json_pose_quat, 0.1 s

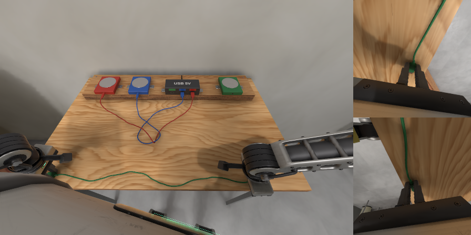R 287 -201 15, 9 -33 -94, 97 25 0, 10. L 130 477 15, -6 25 -97, -97 -23 0, 16. Base. Head 15 52. Camera 113 19 508, 59 16 -79, 26 -97 0
{"right": {"position": [0.287, -0.201, 0.015], "rotation": [0.138, 0.602, 0.780, -0.107], "gripper": 0.010}, "left": {"position": [0.130, 0.477, 0.015], "rotation": [0.081, -0.778, 0.614, 0.104], "gripper": 0.016}, "base": [0.000, 0.000, 0.000], "head": [0.259, 0.908]}

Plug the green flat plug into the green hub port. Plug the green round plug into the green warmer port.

{"right": {"position": [0.289, -0.200, 0.026], "rotation": [0.139, 0.593, 0.786, -0.105], "gripper": 0.000}, "left": {"position": [0.133, 0.474, 0.028], "rotation": [0.082, -0.771, 0.623, 0.103], "gripper": 0.000}}
